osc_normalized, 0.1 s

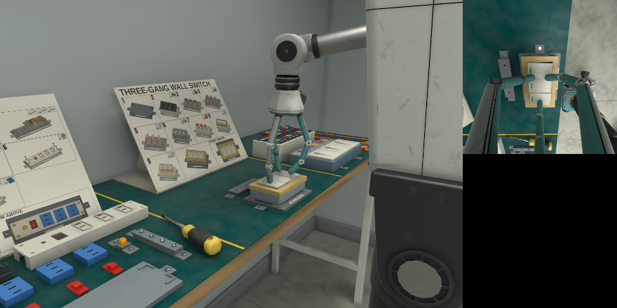R 392 -437 70, 0 0 -100, -86 50 0, 54, tips 0 -19 199, 17 10 199, -54 31 207. Base. Camera -28 354 359, 57 -77 -27, -80 -59 1

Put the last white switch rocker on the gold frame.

[0.001, -0.008, 0.001, 0.000, 0.000, 0.000, 0.26, 0.000, 0.000, 0.000, 0.000, 0.000, 0.000, 0.026, -0.016, -0.005, 0.000, 0.000, 0.000]
